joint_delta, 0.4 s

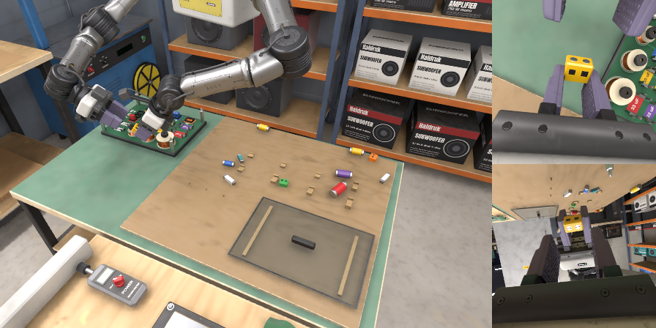R joints 67 -3 -67 41 -71 80 -86, 583 121 194, -40 69 -61, -87 -50 0, 41. L joints 72 50 -95 101 80 -37 -10, 551 177 151, 31 -53 -79, -87 -50 -1, 25. Torso joints 510. Base. Camera 1029 918 744, -60 -46 -66, -60 80 0

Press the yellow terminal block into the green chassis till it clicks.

R490481492491491482499500 L500500500500500500501475 B500500500
